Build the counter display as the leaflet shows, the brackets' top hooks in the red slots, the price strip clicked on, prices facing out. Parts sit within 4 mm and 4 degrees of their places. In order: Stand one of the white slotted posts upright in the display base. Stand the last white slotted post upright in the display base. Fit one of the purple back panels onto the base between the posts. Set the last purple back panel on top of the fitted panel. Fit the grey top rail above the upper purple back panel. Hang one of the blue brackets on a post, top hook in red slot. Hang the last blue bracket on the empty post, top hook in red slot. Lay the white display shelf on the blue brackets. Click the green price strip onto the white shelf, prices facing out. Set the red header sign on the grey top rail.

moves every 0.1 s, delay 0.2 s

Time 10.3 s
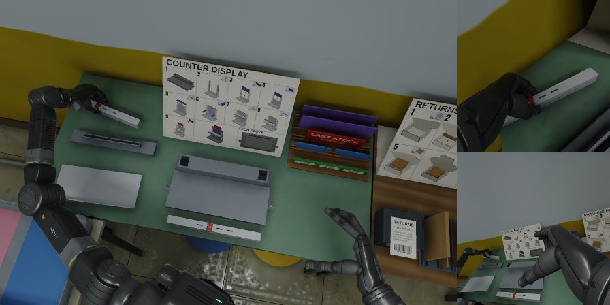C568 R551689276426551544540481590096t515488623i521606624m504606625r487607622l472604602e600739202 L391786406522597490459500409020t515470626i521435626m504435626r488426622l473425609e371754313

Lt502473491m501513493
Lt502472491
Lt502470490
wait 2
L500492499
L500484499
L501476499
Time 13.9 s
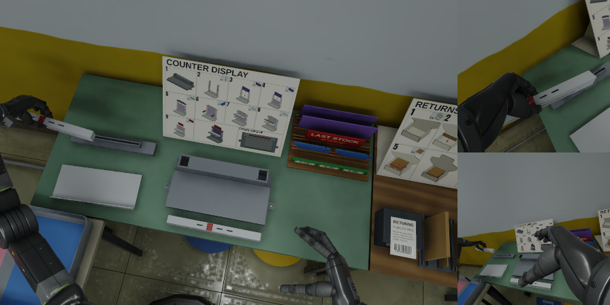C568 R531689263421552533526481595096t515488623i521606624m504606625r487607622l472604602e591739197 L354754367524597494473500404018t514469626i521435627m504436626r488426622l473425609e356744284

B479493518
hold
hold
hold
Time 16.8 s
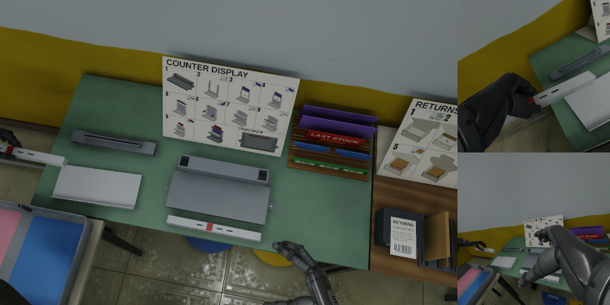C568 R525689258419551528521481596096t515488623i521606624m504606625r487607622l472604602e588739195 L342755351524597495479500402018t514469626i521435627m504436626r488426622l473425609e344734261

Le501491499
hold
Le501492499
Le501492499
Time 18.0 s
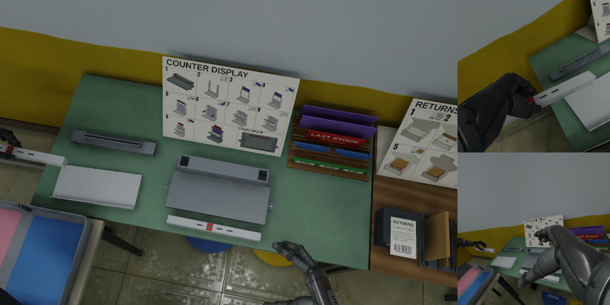C568 R525689258419551528521481596096t515488623i521606624m504606625r487607622l472604602e588739195 L342755351524597495479500402018t514469626i521435627m504436626r488426622l473425609e343727258

L515488498505504503500
L524484497508507505500e492512492
L530484496510509507500
L537484497511510508500
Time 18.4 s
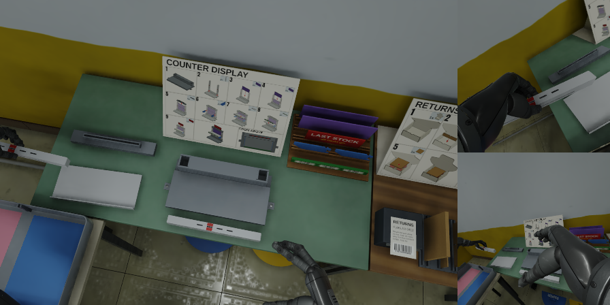C568 R525689258419551528521481596096t515488623i521606624m504606625r487607622l472604602e588739195 L346753351521598498475504403018t514469626i521435627m504436626r488426622l473425609e342728257

L543484497513512508500
L545485496514512509500
L545485495514512509500
L544486496513512509500
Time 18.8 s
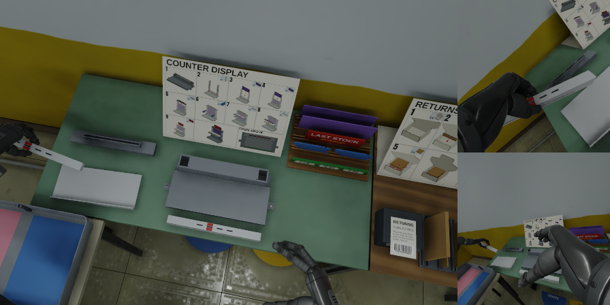C568 R525689258419551528521481596096t515488623i521606624m504606625r487607622l472604602e589739195 L361747351510599513460516410018t514469626i521435627m504436626r488426622l473425609e339733253

L545487496513512509500
L545489496514512509500
L544489496514512508500
L544489496513512508500
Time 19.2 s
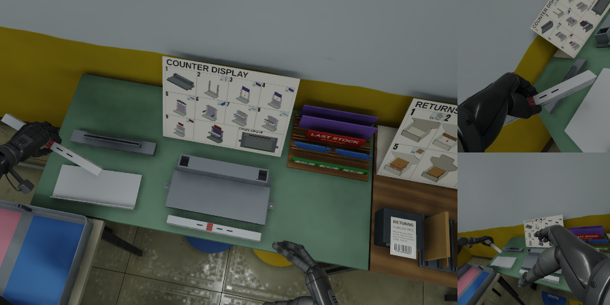C568 R525689258419551528521481596096t515488623i521606624m504606625r487607622l472604602e588739195 L379742351500595531443525422018t514469626i521436627m504436626r488426622l473425609e338734252

L545489496513512509500
L545490496514512509500
L544490496514512509500
L544491496513512509500
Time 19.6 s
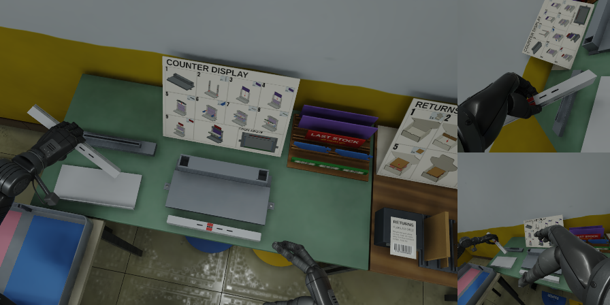C568 R525689258419551528521481596096t515488623i521606624m504606625r487607622l472604602e588739195 L399738350495586551425531441018t515469626i521435627m504436626r488426622l473425609e340733255

L545491496513512509500
L545492496514513509500
L544492496514513509500
L543493496514512509500
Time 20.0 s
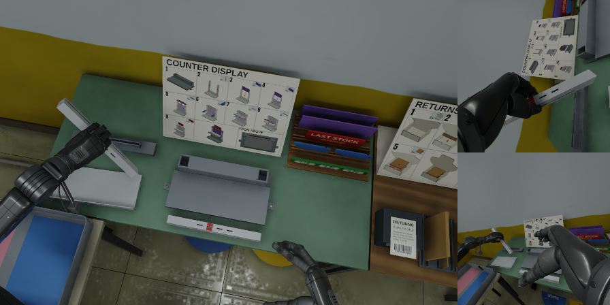C568 R525689258419551528521481596096t515488623i521606624m504606625r487607622l472604602e588739195 L415735350494575565414530458018t515469626i521435627m504436626r488426622l473425609e342730258

L544493496514512509500e515488515
L544494497514512509500e516487515
L544494497514512509500e518487516
L544496497514512509500e520489517
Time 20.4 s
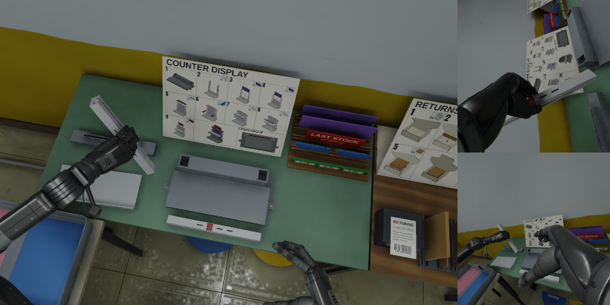C568 R525689258419551528521481596096t515488623i521606624m504606625r487607622l472604602e588739195 L436732349499558581404523483018t515469626i521435627m504436626r488426622l473425609e349725265

L543498497513512509500e520491517
L542500497513512509500e523490517
L542500497514512509500
L536505497512511508500
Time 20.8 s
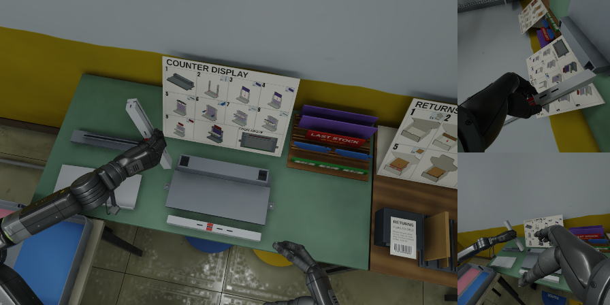C568 R525689258419551528521481596096t515488623i521606624m504606625r487607622l472604602e588738195 L454731349507542590401511503018t515469626i521435627m504436626r488426622l473425609e358720272

L529507498510509506500
L519509498508507504500
L512508498506505503500
L505504498
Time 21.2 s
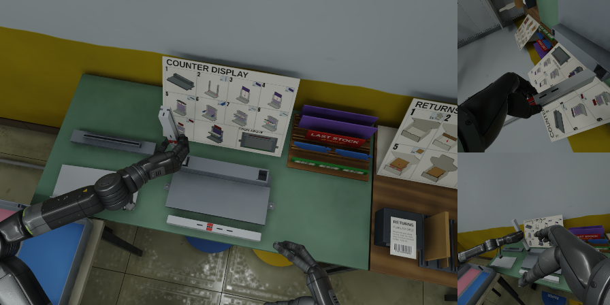C568 R526689258419551528521481596096t515488623i521606624m504606625r487607622l472604602e588739195 L467735349516530594401500517018t515469626i521435627m504436626r488426622l473425609e364720277

L502500498501501501500
hold
hold
hold
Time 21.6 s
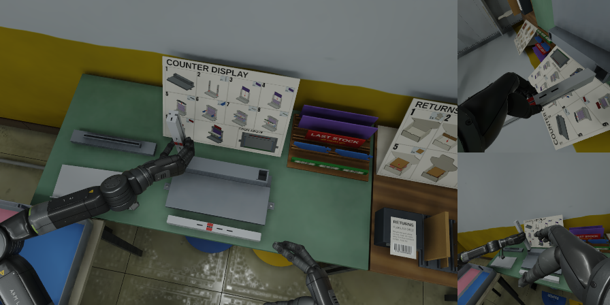C568 R525689258419551528521481596096t515488623i521606624m504606625r487607622l472604602e588739195 L469736349518527595402498519018t515469626i521435627m504436626r488426622l473425609e365720278

hold
L499498500
L498498500
hold
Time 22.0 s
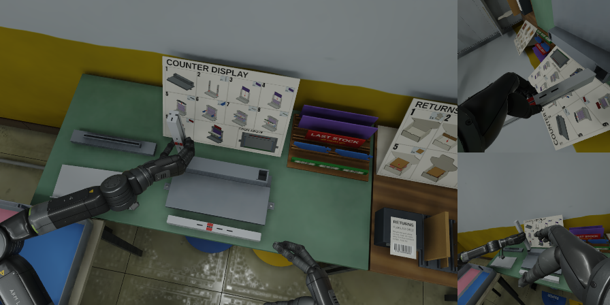C568 R525689258419551528521481596096t515488623i521606624m504606625r487607622l472604602e588739195 L469736349518528594402498519018t515469626i521435627m504436626r488426622l473425609e365720278

hold
hold
L499500498
L498503498501500501500
L498505498500500502500
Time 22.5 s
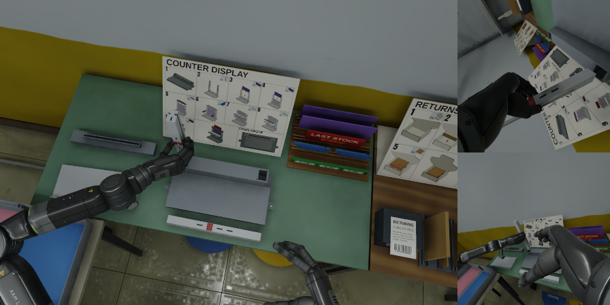C568 R525689258419551528521481596096t515488623i521606624m504606625r487607622l472604602e588739195 L468736349518528594402498519018t515469626i521435627m504436626r488426622l473425609e365721278

L498506498500499502500
L499506498
L499506498
L499505499
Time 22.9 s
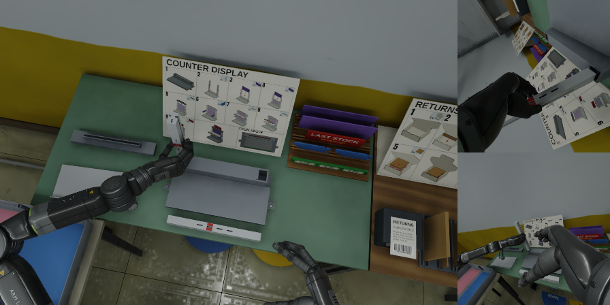C568 R525689258419551528521481596096t515488623i521606624m504606625r487607622l472604602e588739195 L468739349516528595402495518018t515469626i521435627m504436626r488426622l473425609e365722278

L499505499
hold
hold
hold
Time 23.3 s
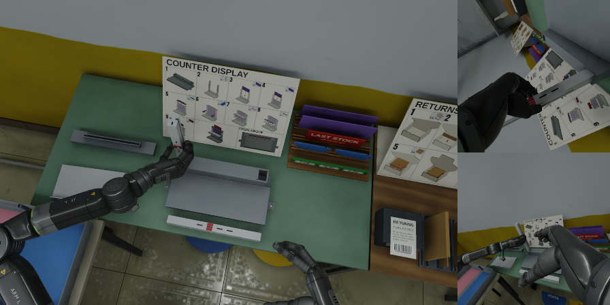C568 R525689258419551528521481596096t515488623i521606624m504606625r487607622l472604602e588739195 L468742349516528595402495518018t515469626i521435627m504436626r488426622l473425609e364723278

hold
L500507499
L500515499500501500500
L500521499500501501500
L500520499
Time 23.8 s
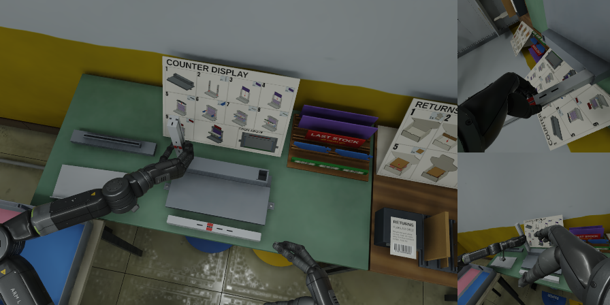C568 R525689258419551528521481596096t515488623i521606624m504606625r487607622l472604602e588739195 L468744349516528595402495518018t515469626i521435627m504436626r488426622l473425609e364725279

L500518498
L500512498
L500505498
hold
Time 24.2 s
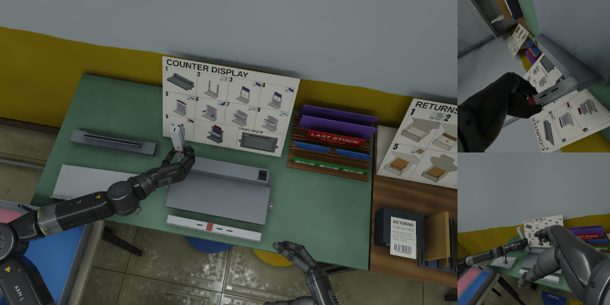C568 R525689258419551528521481596096t515488623i521606624m504606625r487607622l472604602e588739195 L468753349517528594402495519018t515469626i521435627m504436626r488426622l473425609e364730279

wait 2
Lt500496499i500510498m500502500
Lt500499500i500503500m500501500
Lt500499500i500499500m500499500r500499500l500499500
Lt500499500i500498500r500498500l500498500
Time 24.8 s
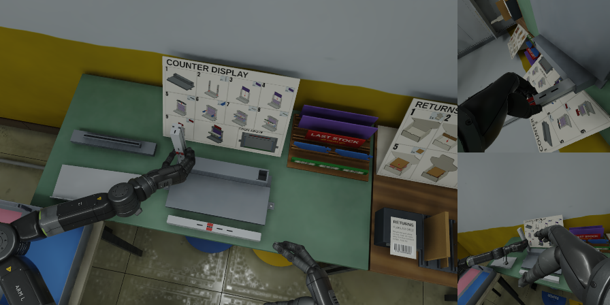C568 R525689258419551528521481596096t515488623i521606624m504606625r487607622l472604602e588739195 L468753348517528595402495519021t515471627i521436628m504436626r488426622l473425609e364731279

Lt500500499i500498499m500498499r500497500l500497500
Lt500501499i500498499m500498499r500497500l500497500
Lt500505499i500495499m500495500r500495500l500495500
Lt500509499i500493499m500490500r500490500l500490500
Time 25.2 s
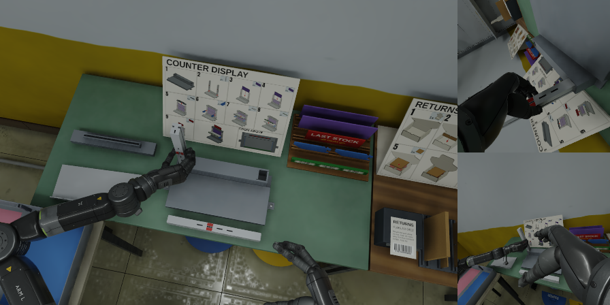C568 R525689258419551528521481596096t515488623i521606624m504606625r487607622l472604602e588739195 L468754348517528595402495519024t515472626i521433627m504433625r488423622l472422609e364731279

Lt500508499i500494499m500491500r500490500l501493500
Lt500504499i500497499m500496500r500495500
Rt500501500i500499500m500499500r500499500l500499500 Li500500499m500501500r500501500l500501500
R496497499500499502500t500506501i500494501m500493500r500493500l500495503 L499497493i500501500m500503500r500503500l499502500
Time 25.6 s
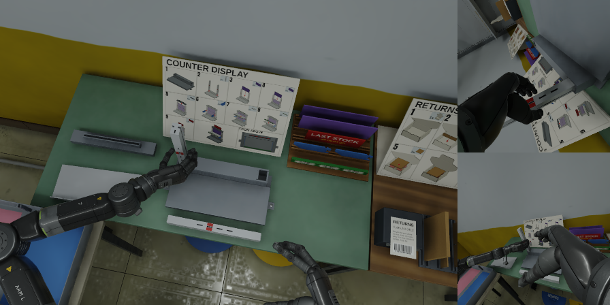C568 R525689258419551528521481596096t515488623i521606624m504606625r487607622l472604602e588739195 L468754348517528595402495519040t515480625i521426626m504424625r487414622l473413609e364731279

R491494498499497505500t500511501i500489501m500488500r500488500l500492504 L497494484t500499500r500504500l499502500
R485490498497495509500t500515501i500486501m500488500r500488500 L495491475r500504500l500503500
R481486498497493512500t500513500i500488500m500488500r500488500l501493503 L494489471r500505500l500504500e488497491
R477483498496491514500t500512500i500489500m500488500r500488500l501493503 L493487474497498497500r500505500l500504500e489494491
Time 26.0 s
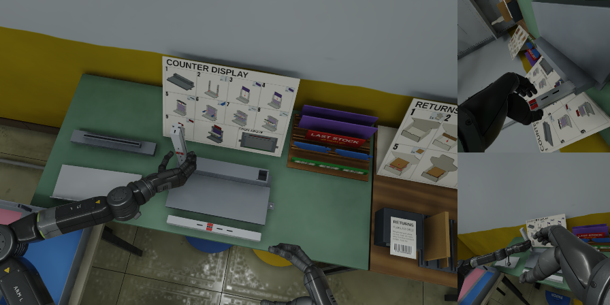C568 R522687257415546524518484597080t515500624i521593626m504595625r488595622l472597606e588739197 L467752343517528595402495519038t515479625i521427625m504427625r488418622l472416609e361731278

R475482497495490516500t500513500i500489500m500488500r500488500l500489502 L492485482492496493500r500504500l500504500
R475481497494490517500t500513500i500489500m500488500r500488500l500486501 L490484490489494490500r500504500l500504500
R477481496493490517500t500501500i500499500m500499500r500495500l500491500 L488484495488493489500r500504500l500504500
R479480496493490517500t501514498i500493499m500496499r500495500l500493500 L486485496487493488500l500503500
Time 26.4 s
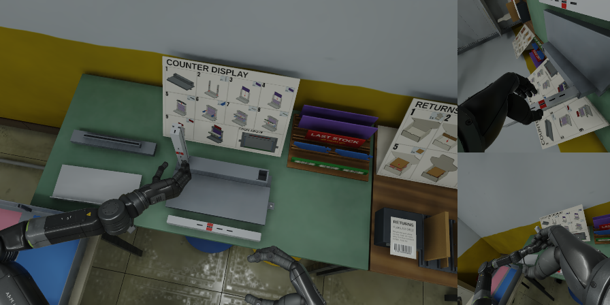C568 R512679256404527509507494600048t515516624i521579626m504579625r488579622l473583609e584739205 L463747335515535592401505514037t515479625i521427625m504427625r488423622l472422609e357729274

R480480496492491517500t500501500i500496500m500496500l500497500 L485484496486493488500r500502500
R481480496492491516500t500502500i500495500r500497500l500497500 L484486496486492488500
R482480496491491516500t500502500i500498500m500499500r500498500 L484487496486492488500
R484480497490491516500t501522495i500489498m500496499 L483488496486492488500
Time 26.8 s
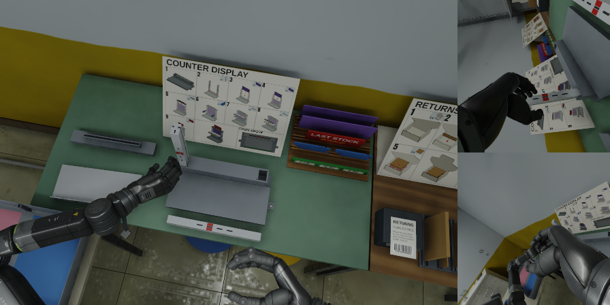C568 R503671254400504494494505600039t515521624i521573625m504575625r488575622l473577609e580739212 L457742334513550585403523501037t515479625i521427625m504427625r488426622l472424609e353729270

R486480498490491516500t500501500i500499500m500499500 L483487497487493488500
R487480498490491516500t499493501i500503500m500499500 L483488496487493488500
R488481498489491515500t499488502i500506501 L483489496487493488500
R490481499489491515500 L483489496487492488500
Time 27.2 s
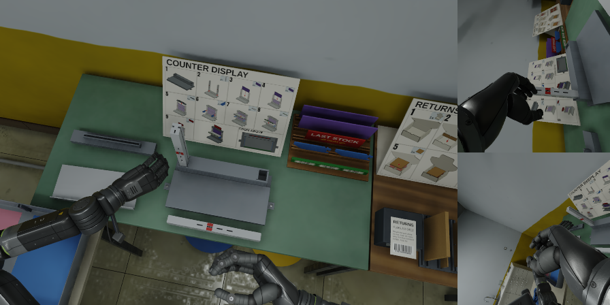C568 R497662254404480482479516596031t515526624i521570625m504573625r488573622l473576609e575739218 L450738332514564575409538485037t515479625i521427625m504427625r488427622l472424609e349730266

R491482501488492515500 L483489496487492488500
R492482502487492514500 L482489496486492488500
R493482502488492514500 L482491496486493488500
R493483503487492514500 L482490496486493488500
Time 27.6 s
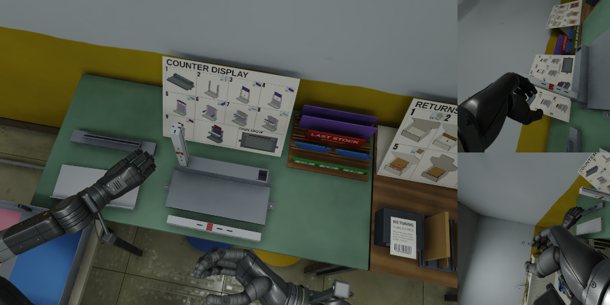C568 R493653254413457477463526589037t515521624i521573625m504573625r488573622l473576609e571739223 L443735330519575564419548467037t515479625i521427625m504427625r488427622l472424609e345731262

R494485506487492514500 L482491496487493488500
R495484506487492514500 L482491496487492488500
R496485507486492513500 L482492497487492489500
R496486507486492513500 L482492496486493488500
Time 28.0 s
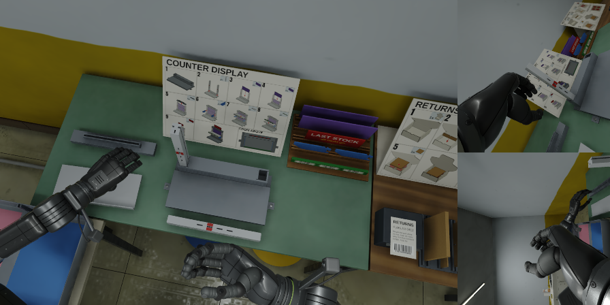C568 R491646257427436477447533578037t515521624i521573625m504573625r488573622l473576609e567739227 L435732329527582550433553449037t515479625i521427625m504427625r488427622l472424609e342733258

R496487509486493513500 L481492496486493488500
R496488510486493513500 L481493496487492488500
R497489511485493513500 L481494496487492488500
R497491513485493512500 L481495495486493488500
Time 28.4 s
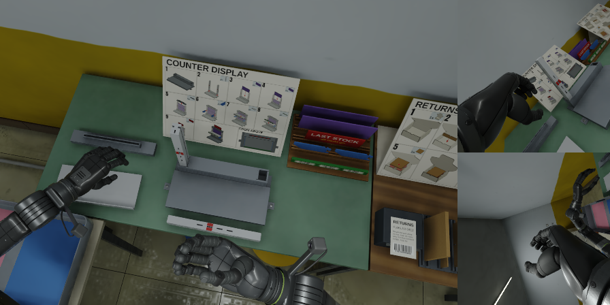C568 R489640262442420485433536564037t515521624i521573625m504573625r488573622l473576609e565738230 L428729327536585537448552432037t515479625i521427625m504427625r488427622l472424609e339735254

R497492514485493512500 L480496495486493488500
R497493515485494512500 L480496496487493488500
R497494515485494512500 L481498496487492489500
R497495515484494512500 L481500495486492489500
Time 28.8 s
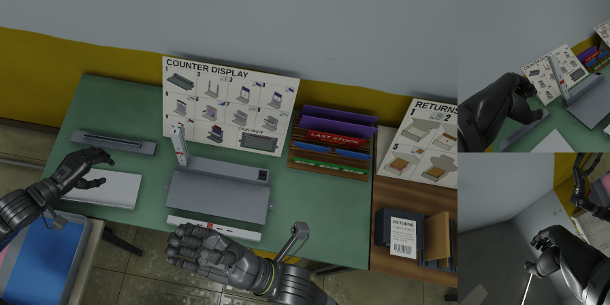C568 R488637269458409499421536549037t515521624i521573625m504573625r488573622l473576609e563736231 L420728326548584525465545418037t515479625i521427625m504427625r488427622l472424609e336738249

R497497517484494512500 L482503495487493489500
R497498517484495512500 L485506496488494489500
R496500518484495512500 L490509498490494491500
R496501518484495511500 L494509498492495493500
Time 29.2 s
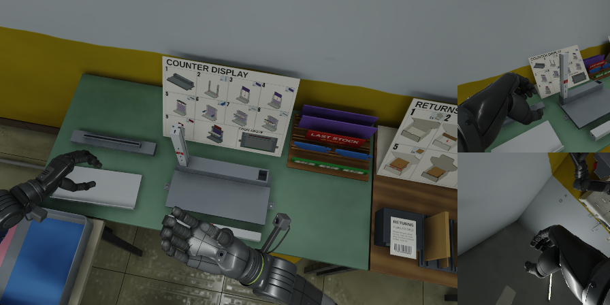C568 R487635277474405517411531534037t515521624i521573625m504573625r488573622l473576609e565730228 L413729324559579515480532408037t515479625i521427625m504427625r488427622l472424609e334740244

R496504520483494511500 L497506498494497495500
R496505520483495511500 L499503498496498497500
R496507521483496512500 L500501499
R497508520483497512500 L500499499500500500500
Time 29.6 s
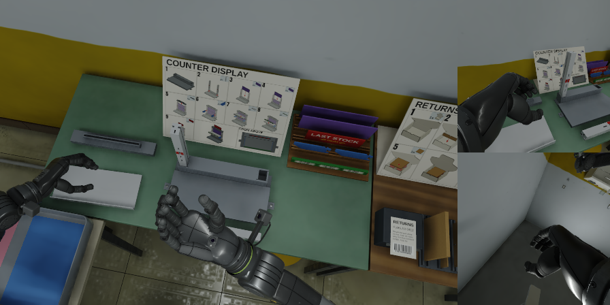C568 R486637285486408535405523522037t515521624i521573625m504573625r488573622l473576609e567720223 L411732323565575511487525404037t515479625i521427625m504427625r488427622l472424609e333742242

R496510521483497512500
R495512520483497511500
R494514520483497511500
R495515520483498511500
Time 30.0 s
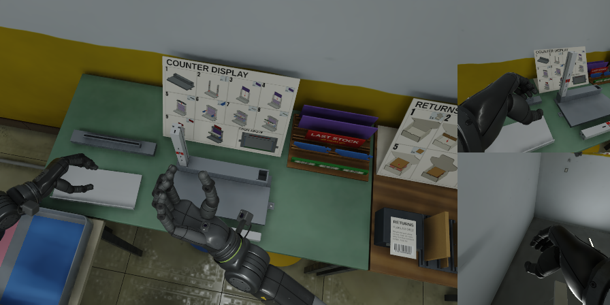C568 R485642297500419559401509513037t515521624i521573625m504573625r488573622l473576609e565706218 L411732324565575510487524404037t515479625i521427625m504427625r488427622l472424609e333742242

R495516520483498511500
R495519519483499511500
R495521518483499512500
R494523518482500512500e486486501
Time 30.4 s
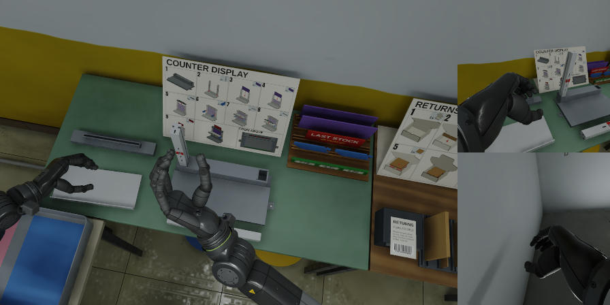C568 R483650307510436576401496510037t515521624i521573625m504573625r488573622l473576609e561700218 L411732324565575511487524404037t515479625i521427625m504427625r488427622l472424609e333742242

R495524518482500511500e486487502
R495525516483501511500e486489503 Le501502501
R496528515483502512500e486491504
R495530514483503511500e486493505
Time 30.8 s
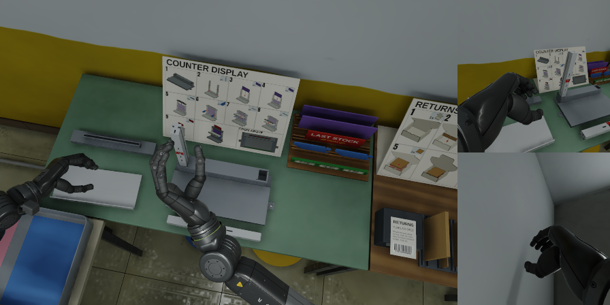C568 R481661315519460589403482513037t515521624i521573625m504573625r488573622l473576609e556695219 L411732324565575511487524404037t515479625i521427625m504427625r488427622l472424609e333742242

R496530513483503511500e486494506
R496532512483504511500
R497533511483505511500
R497535509483506511500
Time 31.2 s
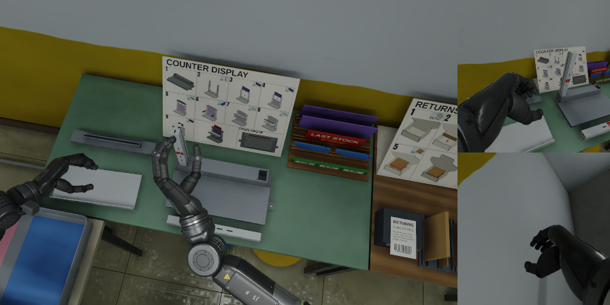C568 R480675322528486595407470523037t515521624i521573625m504573625r488573622l473576609e551693221 L411732324565575511487524404037t515479625i521427625m504427625r488427622l472424609e333742242

R498537507483506511500e487499507
R499538505484507511500e487499507
R499538504484508510500
R500538502484509510500
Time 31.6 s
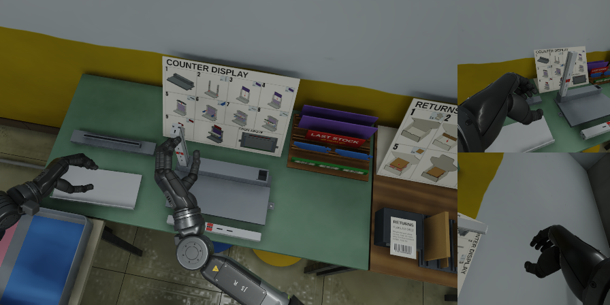C568 R479692326537514592415464539037t515521624i521573625m504573625r488573622l473576609e546693224 L411733324565575510487524404037t515479625i521427625m504427625r488427622l472424609e333742242

R501540500484510510500
R502541499485511509500e487506511
R502541497485512509500e486505510
R503540495486513508500e486507511
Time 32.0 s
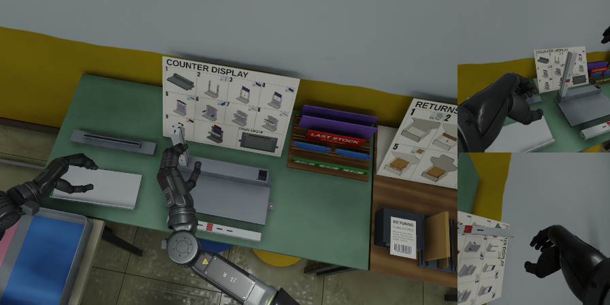C568 R479708326544536582426463556037t515521624i521573625m504573625r488573622l473576609e542694227 L411732324565575511487524404037t515479625i521427625m504427625r488427622l472424609e333742242

R504540493486513508500e488509511
R505541491487514508500e489510511
R506540489487515507500e488510511
R506540486488516506500e487510511
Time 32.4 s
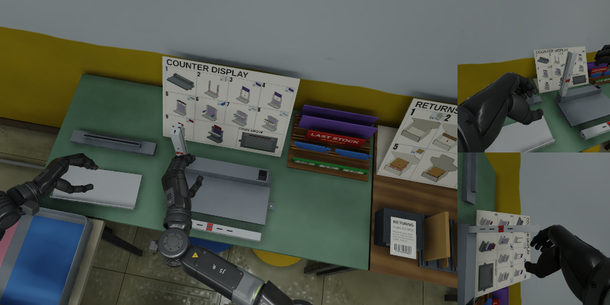C568 R481728323552559561444469577037t515521624i521573625m504573625r488573622l473576609e537698232 L411732324565575511487524404037t515479625i521427625m504427625r488427622l472424609e333742242

R507540485489517505500e490520515
R507539484489517504500e494534520
R508538484490517504500e496545522
R506527488493513503500e497534515
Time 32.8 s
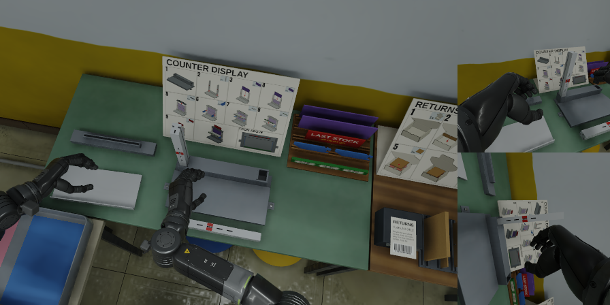C568 R484746317559572538466480592037t515521624i521573625m504573625r488573622l473576609e533706238 L411732324565575511487524404037t515479625i521427625m504427625r488427622l472424609e333742242

R503510493e497517507
Re498504502
hold
hold
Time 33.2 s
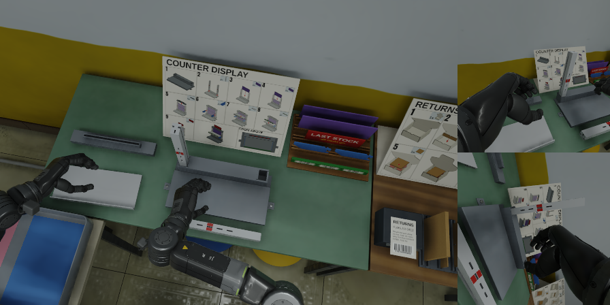C568 R485753313561575526478485596037t515521624i521573625m504573625r488573622l473576609e533715242 L411732324565575511487524404037t515479625i521427625m504427625r488427622l472424609e333742242

hold
R501499499
L501499498
R502498498 L502499498
L502499498
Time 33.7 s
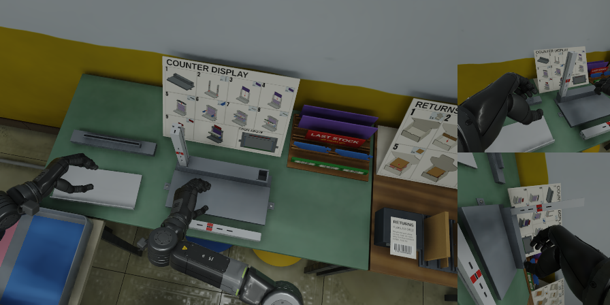C568 R485753313561575526477485596037t515521624i521573625m504573625r488573622l473576609e533715242 L411732324565575511487524404037t515479625i521427625m504427625r488427622l472424609e333742242

R501498498
hold
hold
R504513490496508501500
R507528482493515501500
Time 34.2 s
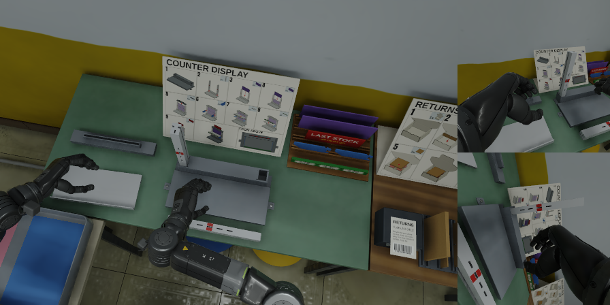C568 R486753313561575526477485596037t515521624i521573625m504573625r488573622l473576609e534715242 L411733323565575511487524404037t515479625i521427625m504427625r488427622l472424609e333742242

R509535478492519501500
R508532478493519500500
R508529479494517500500e488513506
R506524481496515499500
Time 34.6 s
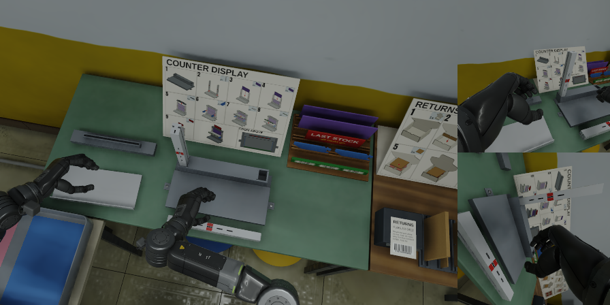C568 R488764306563577507498493600037t515521624i521573625m504573625r488573622l473576609e530721245 L411733324565575510487524404037t515479625i521427625m504427625r488427622l472424609e333742243

R505517485497512499500
R503513489498508499500
R503506494499504500500
hold
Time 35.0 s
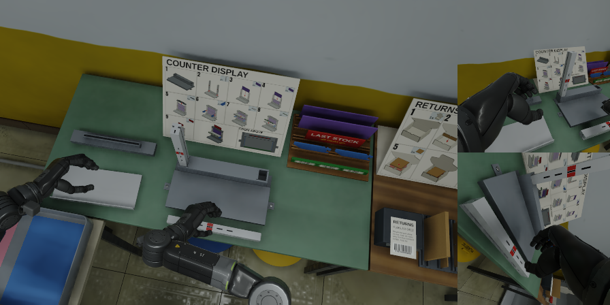C568 R491774298563577490517499598037t515521624i521573625m504573625r488573622l473576609e527725246 L411733323565575510487524404037t515479625i521427625m504427625r488427622l472424609e333742242

hold
hold
R499507500499500500500
R498516500
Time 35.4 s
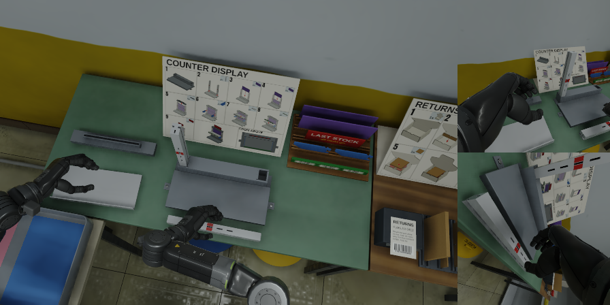C568 R491775297563577488519499598037t515521624i521573625m504573625r488573622l473576609e527726246 L411733323565575511487524404037t515479625i521427625m504427625r488427622l472424609e333742242

R499522500
R500522499e498517503
R500519499500500500500e499522503
R500515499e499520502
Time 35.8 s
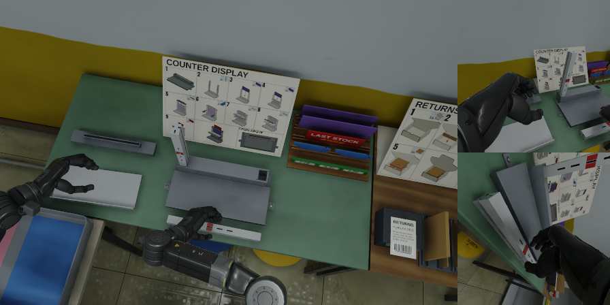C568 R490782298563576487520501598037t515521624i521573625m504573625r488573622l473576609e527729247 L411733323565575510487524404037t515479625i521427625m504427625r488427622l472424609e333742242

R500508499e498510501
hold
hold
hold
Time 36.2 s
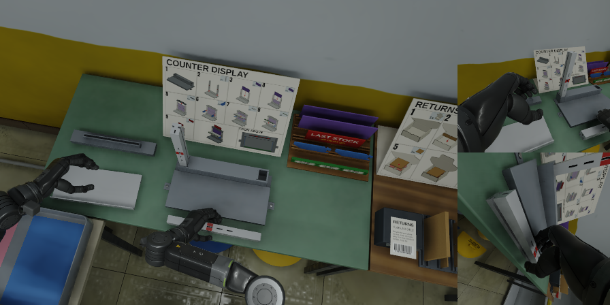C568 R490787298563576487520501598037t515521624i521573625m504573625r488573622l473576609e527736248 L411732323565575511487524404037t515479625i521427625m504427625r488427622l472424609e333742242

R501499499t500508500i500493500m500493500
Rt500516500i500489500m500489500
Rt500514500i500489500
Ri500489499m500488499
Rt501512498i500487498m500488499
